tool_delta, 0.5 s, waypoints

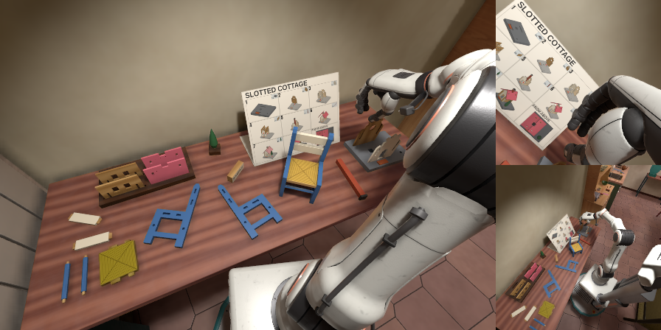R 404 465 603, 8 96 26, -44 -20 88, 22, tips 21 45 177, 33 88 178, 9 88 179, -14 57 94, -30 55 84. Base. Camera 726, 0 78 63, 100 0 0

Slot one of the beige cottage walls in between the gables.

R667592459495504484501t500500500i500500500m500500500r500500500l500500500 B500500500
